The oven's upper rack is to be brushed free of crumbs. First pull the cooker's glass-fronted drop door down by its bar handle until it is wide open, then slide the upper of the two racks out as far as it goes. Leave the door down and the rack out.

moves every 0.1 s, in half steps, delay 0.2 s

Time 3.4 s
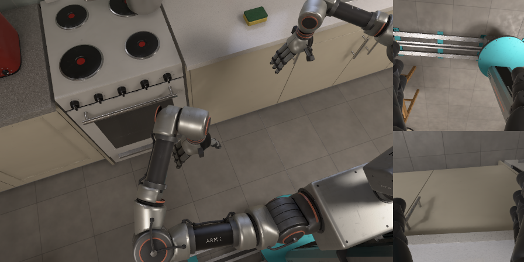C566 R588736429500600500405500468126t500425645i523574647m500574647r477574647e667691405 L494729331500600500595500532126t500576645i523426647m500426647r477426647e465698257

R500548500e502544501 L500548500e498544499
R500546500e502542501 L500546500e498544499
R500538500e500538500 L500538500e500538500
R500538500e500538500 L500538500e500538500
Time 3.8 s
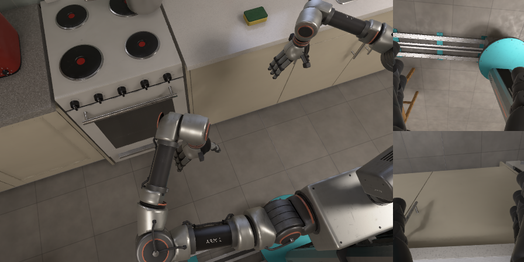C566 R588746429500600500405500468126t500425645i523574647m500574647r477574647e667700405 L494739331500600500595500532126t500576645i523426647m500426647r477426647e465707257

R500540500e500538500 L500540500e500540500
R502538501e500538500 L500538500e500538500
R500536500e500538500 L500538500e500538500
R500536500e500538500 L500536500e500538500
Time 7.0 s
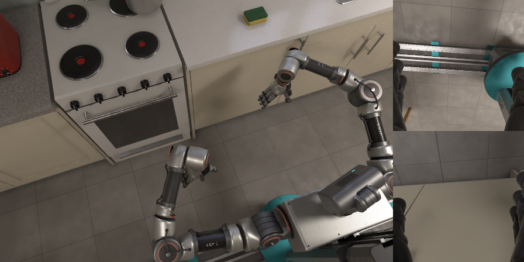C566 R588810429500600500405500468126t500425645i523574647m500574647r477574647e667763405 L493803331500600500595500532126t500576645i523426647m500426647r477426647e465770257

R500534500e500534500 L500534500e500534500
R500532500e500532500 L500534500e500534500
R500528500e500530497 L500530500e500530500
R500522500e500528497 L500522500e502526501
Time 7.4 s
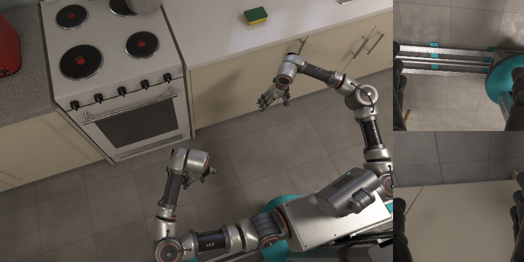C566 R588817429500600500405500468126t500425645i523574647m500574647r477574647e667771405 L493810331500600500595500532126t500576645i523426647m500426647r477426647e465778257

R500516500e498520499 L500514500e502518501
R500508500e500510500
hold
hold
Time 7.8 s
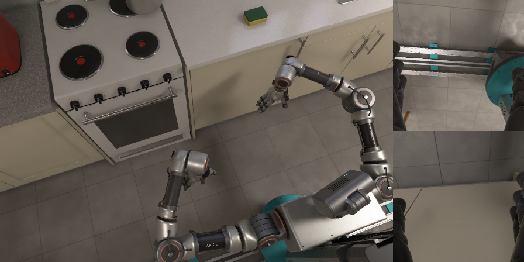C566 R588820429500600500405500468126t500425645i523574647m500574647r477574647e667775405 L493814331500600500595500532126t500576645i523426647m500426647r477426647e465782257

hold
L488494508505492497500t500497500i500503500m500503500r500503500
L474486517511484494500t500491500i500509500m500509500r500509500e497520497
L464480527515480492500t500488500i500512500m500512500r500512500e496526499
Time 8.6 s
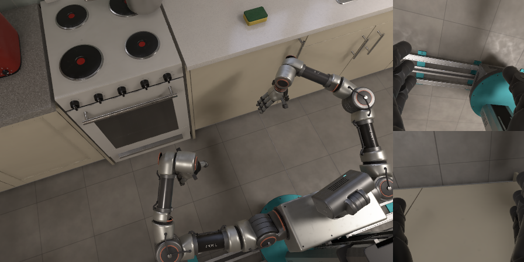C566 R588820429500600500405500468126t500425645i523574647m500574647r477574647e667775405 L483808339506599515586487550103t500562646i523442647m500442647r477442647e465787257

L454474534522472490500t500493500i500511500m500511500r500511500
L454472534522472490500t500493499i500511500m500511500r500511500
L454474534521472491500t500492499i500510500m500510500r500510500
L456474536521472491500t500491500i500505500m500505500r500505500
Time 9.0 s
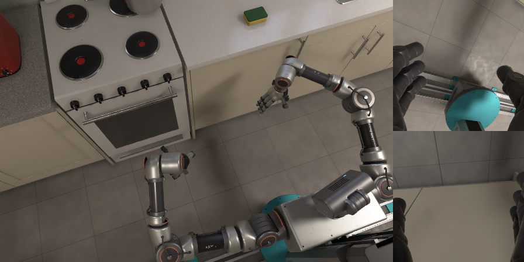C566 R588820429500600500405500468126t500425645i523574647m500574647r477574647e666775405 L473801347509594532572471564082t500555646i523455647m500455647r477455647e465789256

L454474534521472491500t500490500i500504500m500504500r500504500
L454474534521472491500t500489500
L454474534522472490500t500498500i500503500m500503500r500503500
L454474534522472490500t500489499i500507499m500507499r500507499
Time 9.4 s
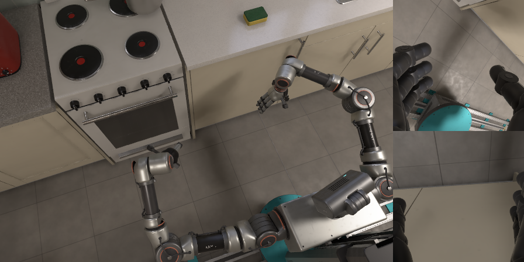C566 R588820429500600500405500468126t500425645i523574647m500574647r477574647e666775405 L464796354507589546557458571068t500546645i523461647m500461647r477461647e464789257

L454474534521472491500t500497500i500500499m500500499r500500499
L456474536521472491500t500492499i500502500m500502500r500502500
L456474536522472490500t500501500i500497500m500497500r500497500
L456474536522472490500t500501500
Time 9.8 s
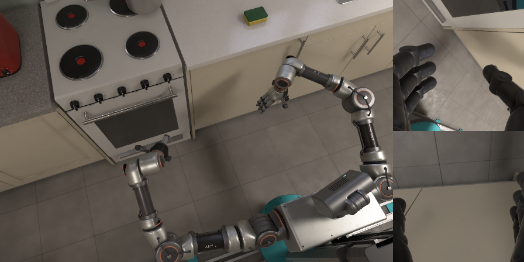C566 R588820429500600500405500468126t500425645i523574647m500574647r477574647e666775405 L454790362502580560537443573057t500539645i523465646m500465646r477465646e464788257

L456474536521472491500
L457474537521472491500
L457474537521470491500e502486504
L457474534522470490500
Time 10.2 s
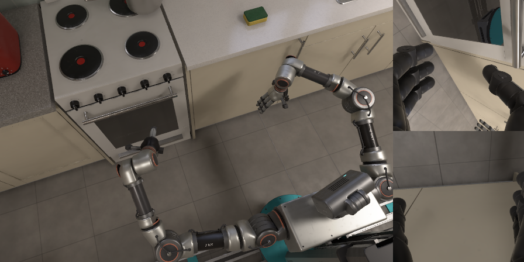C566 R588820429500600500405500468126t500425645i523574647m500574647r477574647e666775405 L442783371493568573515429568059t500539645i523463646m500463646r477463646e464786260

L457472534522472490500
L456474536521472491500
L457474537521472491500
L465478531517478493500
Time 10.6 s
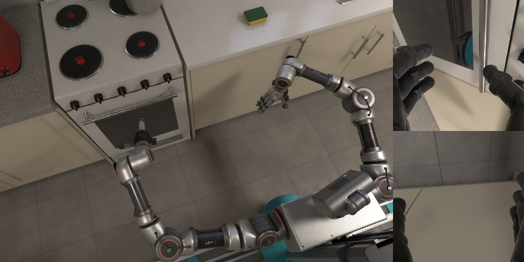C566 R588821429500600500405500468126t500425645i523574647m500574647r477574647e666775405 L432777379481557580495418557059t500539645i523463646m500463646r477463646e464783262

L475486523512482495500
L488492511
L497498503503496500500
hold
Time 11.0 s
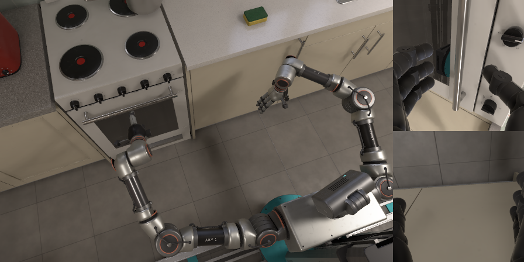C566 R588821429500600500405500468126t500425645i523574647m500574647r477574647e666775405 L426773384473551582484414548059t500539645i523463646m500463646r477463646e465781265

hold
L493514520t500497500i500503500m500503500r500503500
L483528544t500495500i500505500m500505500r500505500
L479538561t500495500
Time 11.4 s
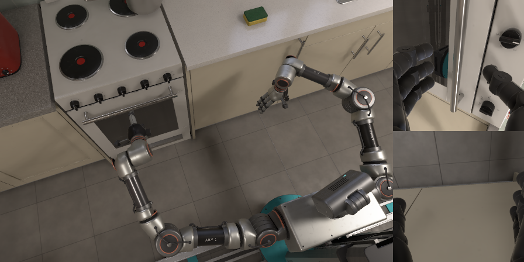C566 R588820429500600500405500468126t500425645i523574647m500574647r477574647e666775405 L426773384472550582484413547059t500539645i523463646m500463646r477463646e465781265

L478540568t500495500i500505500m500505500r500505500
L477542570t500495500i500505500m500505500r500505500
L478542568t500495500i500505500m500505500r500505500e506490561
L481536558t500495500i500505500m500505500r500505500
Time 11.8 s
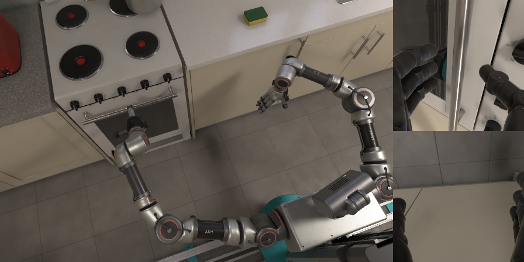C566 R588820429500600500405500468126t500425645i523574647m500574647r477574647e666775405 L420783400473551582484414548047t500533645i523469646m500469646r477469646e465779278

L486526544t500495500i500505500m500505500r500505500
L491518529t500495500i500504500m500505500r500505500
L494510519t500495500i500504500m500504500r500504500
L496504507t500495500i500504500m500504500r500504500
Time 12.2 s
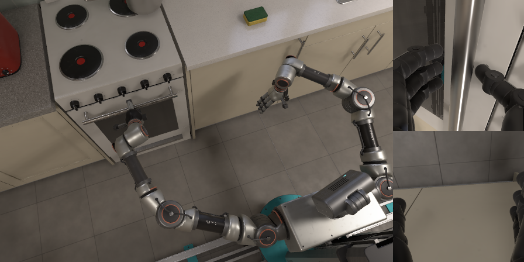C566 R588821429500600500405500468126t500425645i523574647m500574647r477574647e666775405 L417789410473551582484414548036t500528645i523475646m500475646r477475646e466778288

Lt500495500i500504500m500504500r500504500
L500500500t500495500i500504500m500504500r500504500
Lt500495500i500504500m500504500r500504500
Lt500495500i500504500m500504500r500504500
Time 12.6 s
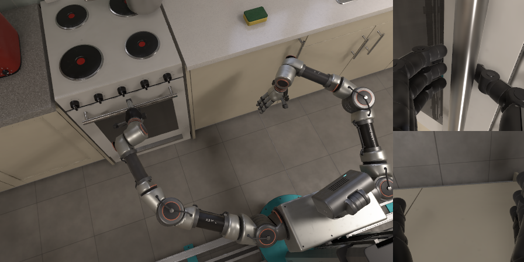C566 R588820429500600500405500468126t500425645i523574647m500574647r477574647e666775405 L416790411473550582484414548025t500522645i523479646m500479646r477479646e466779289

Lt500495500i500504500m500504500r500504500e497512503
Lt500495500i500504500m500504500r500504500e496520505
L500502500t500495500i500504500m500504500r500504500e495528506
Lt500495500i500504500m500504500r500504500e496530505
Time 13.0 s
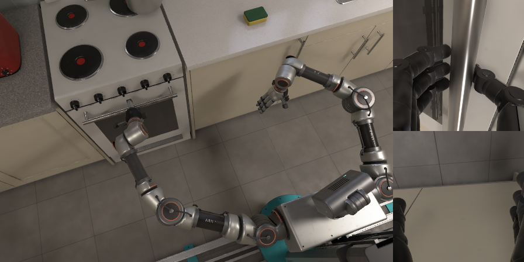C566 R588821429500600500405500468126t500425645i523574647m500574647r477574647e667775405 L416790411473550582484414548015t500517645i523484646m500484646r477484646e465781290

Lt500495500i500504500m500504500r500504500e496526507
Lt500495500i500504500m500504500r500504500e498526509
Lt500495500i500504500m500504500r500504500e499528507
Lt500495500i500504500m500505500r500505500e499530510
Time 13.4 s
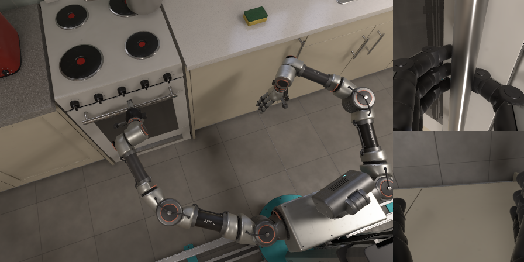C566 R588820429500600500405500468126t500425645i523574647m500574647r477574647e667775405 L416790411473550582484414548006t500512645i523488646m500488646r477488646e465785291

Lt500500499i500505500m500505500r500505500e499524510
Lt500501499i500505500m500505500r500505500e499526513
Lt500497499i500500499m500501500r500501500e501528511
Lt500488495i500503498m500504498r500503498e501528514
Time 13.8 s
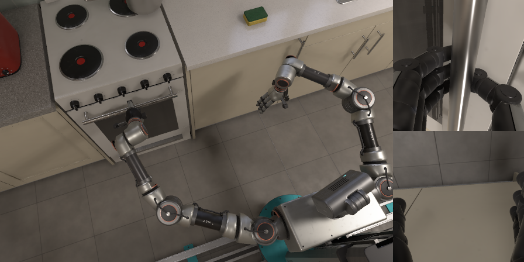C566 R588820429500600500405500468126t500425645i523574647m500574647r477574647e667775405 L416790411473550582484414548000t500510645i523493647m500493647r477493647e464791293

Lt500479490i500507496m500508496r500508496e502528515
L500500500t500476487i500510496m500511494r500510495e503530518
Lt500484492i500504498m500508496r500504498e502522513
Lt500491495i500498501m500506497r500498501
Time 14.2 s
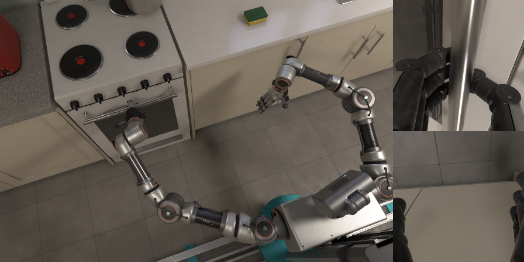C566 R588821429500600500405500468126t500425645i523574647m500574647r477574647e667775405 L416789411473550582484414548000t500505644i523500643m500493647r477501643e465799298

Lt500498499i500493503m500503499r500493503
Lt500501500i500493503m500501499r500493503
Lr500495502
Lt500498499
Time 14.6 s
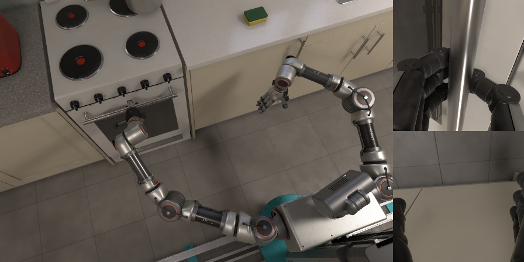C566 R588821429500600500405500468126t500425645i523574647m500574647r477574647e666775405 L416790411473551582484414548000t500507644i523496645m500492647r477497645e465800299

Lt500490495i500503499m500505498r500502499e500510503
Re500504500 Lt500480489i500508496m500511495r500508496e504522511
Lt500475485i500511495m500514494r500511495e507526517
Lt500483491i500505498m500510496r500506498e507526517
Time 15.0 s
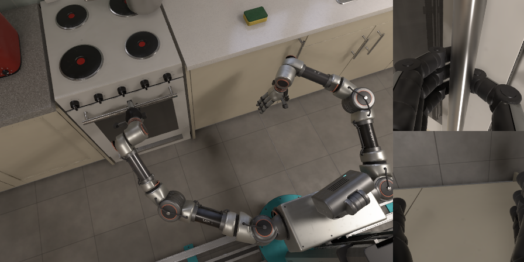C566 R588821429500600500405500468126t500425645i523574647m500574647r477574647e666775405 L416790411472550582484414548000t500507644i523496645m500492646r477496645e465801299

Lt500490495i500498501m500507497r500498501e508530518
Lt500493497i500495503m500506498r500495503e510532519
Lt500484490i500501500m500512495r500500499e510528519
L502504494t500477485i500506497m500515493r500506497e508526512
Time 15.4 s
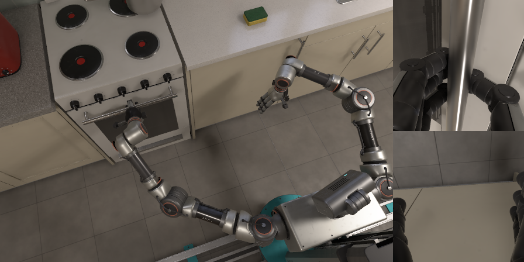C566 R588821429500600500405500468126t500425645i523574647m500574647r477574647e667775405 L416789411473550582484414548000t500505643i523500643m500492647r477501643e468808305

L505504488502500501500m500515493
L507504477t500477486m500515493r500504498
L510506467503500503500r500501499
L515510452506500502500
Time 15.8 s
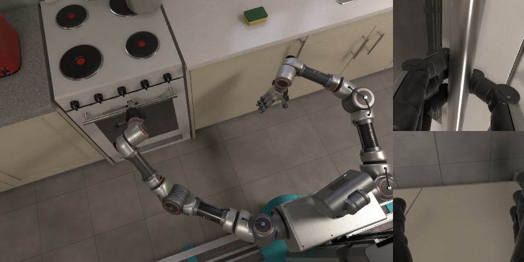C566 R588821429500600500405500468126t500425645i523574647m500574647r477574647e667775405 L417790411473550582484413547000t500504643i523505641m500492646r477506641e469810307

L521514433507500501500
L527520414509500502500
L530528399509500502500e485542368
L532532396509502502500e491530357
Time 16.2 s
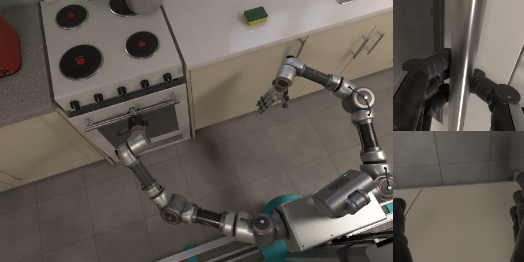C566 R588821429500600500405500468126t500425645i523574647m500574647r477574647e667775405 L420791398471546584485411543000t500506644i523505641m500493646r477506641e465818292

L529534409507502504500e503528375
L526534422507502504500m500516493r500502499e513534400
L527538423507504501500t500479487i500502499e524558420
L531544416507504501500e538592441
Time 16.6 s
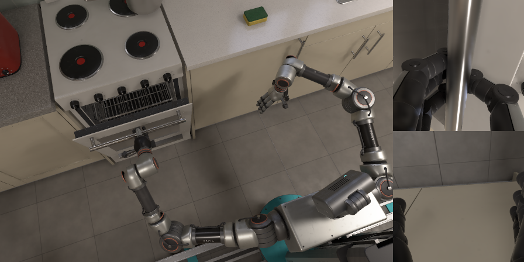C566 R588820429500600500405500468126t500425645i523574647m500574647r477574647e667775405 L426796380469540586487409538000t500503643i523505641m500491647r477505641e465822270

L532552408509502502500r500503499e553614454
L532558406509500502500i500502499e566616454
L530562407509500502500
L531566410509502502500i500502499
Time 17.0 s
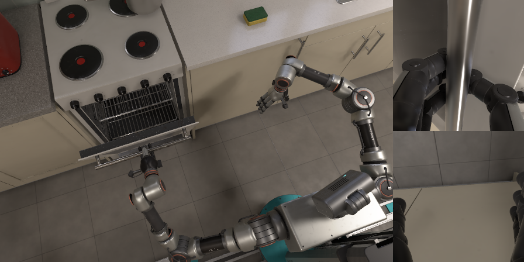C566 R588820429500600500405500468126t500425645i523574647m500574647r477574647e667775405 L434806359469533589490406532000t500502642i523505640m500491647r477506640e476846254

L529568414511502502500
L527572417511500502500i500502499m500518492
L527574420509500502500t500481488r500502499
L527576423509502502500i500500501m500519492r500502499
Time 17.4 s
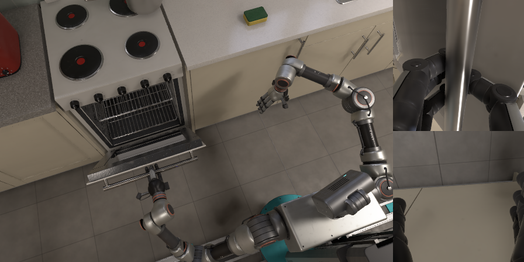C566 R588821429500600500405500468126t500425645i523574647m500574647r477574647e667775405 L440821340468526591492403524000t500500642i523507640m500490647r477507640e497867245

L526578427510502504500
L525580429510502504500i500501500r500502499
L524584433510500504500t500483489i500503498m500521491r500503499e608546498
L521586436509500502500e603540507
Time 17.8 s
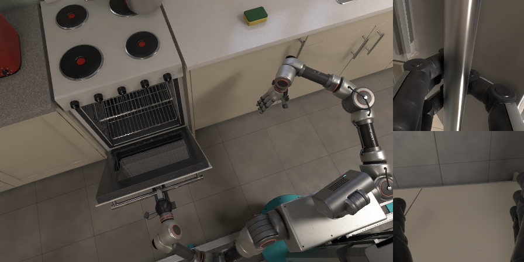C566 R588821429500600500405500468126t500425645i523574647m500574647r477574647e667775405 L446838323468518593494402518000t500499641i523506641m500489648r477507640e521880240

L520588440509500502500
L519590445510500504500
L518594446509502502500t500481487i500501500r500501499
L516596451509502502500
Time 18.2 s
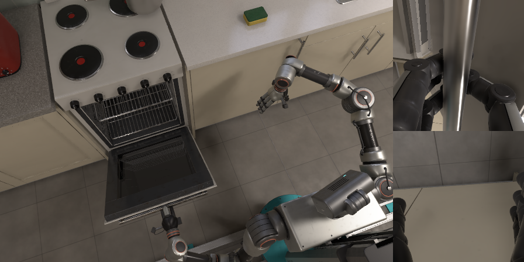C566 R588820429500600500405500468126t500425645i523574647m500574647r477574647e667775405 L450855311468511594497401511000t500499642i523507640m500489648r477507641e538886242

L515596455509500502500e551510523
L513598458509500502500e539508526
L513602461509500502500r500503499e527506521
L512604465506500502500e515506516
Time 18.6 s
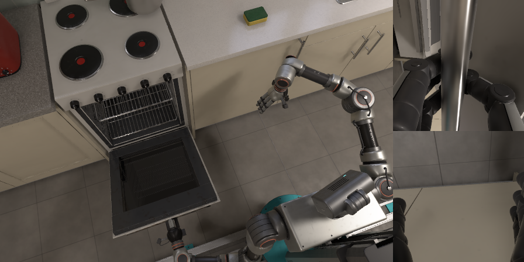C566 R588821429500600500405500468126t500425645i523574647m500574647r477574647e667775405 L453880300468502595499400502000t500498641i523505641m500488648r477505641e554890248

L511604469506500502500
L508604473507500501500
L507606477507500501500
L506608481506500502500
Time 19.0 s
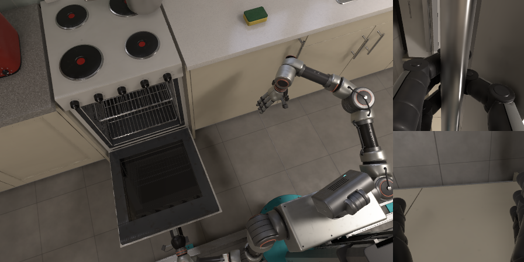C566 R588821429500600500405500468126t500425645i523574647m500574647r477574647e667775405 L455900295468495595502400495000t500497641i523505642m500488648r477505642e555891251

L502602486506500502500
L502592489504500501500
L501576493502500501500
L500560494500500500500i500504498
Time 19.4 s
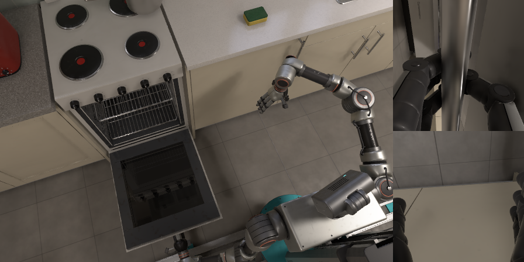C566 R588821429500600500405500468126t500425645i523574647m500574647r477574647e667775405 L456925292469486594504401487000t500497641i523504642m500488648r477504642e544891255

L500544494498500499500
L500530494498500499500
L501518493
hold
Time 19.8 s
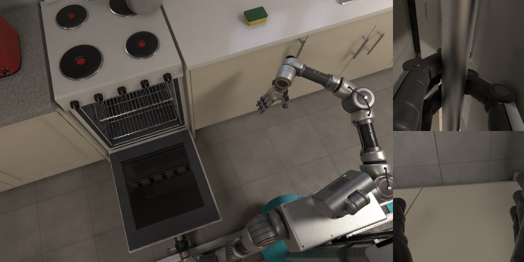C566 R588820429500600500405500468126t500425645i523574647m500574647r477574647e666775405 L456935292468483593506401484000t500498641i523505642m500488648r477505642e535890256

Lt500480486i500501499r500502499
Lr500501500
Lt500480487m500519492
L501510493t500490495i500501500m500510497
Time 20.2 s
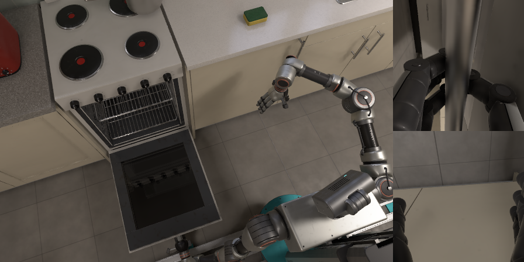C566 R588821429500600500405500468126t500425645i523574647m500574647r477574647e667775405 L456935292468485593506401486000t500500642i523506641m500489648r477506641e535890256

L501512493t500501500i500501500m500501500r500500499
L502512491i500499500m500499500r500499499
L504510490t500499499i500498500m500498500r500498500
L503508484t500497498i500497501m500497500r500497501
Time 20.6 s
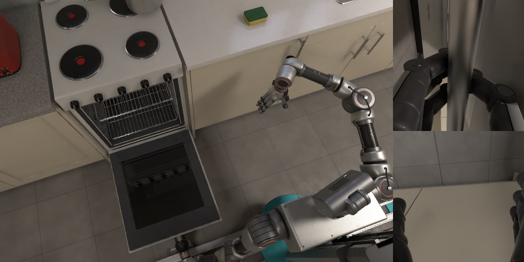C566 R588821429500600500405500468126t500425645i523574647m500574647r477574647e666775405 L456936291468485593505401486000t500506644i523506641m500489648r477506641e535890256

L507506477t500497497i500496501m500496500r500496501
L510506467t500504498i500487503m500493499r500486503
L514504456t500511497i500484502m500489498r500484502
L520502438t500517497i500479501m500486499r500478501
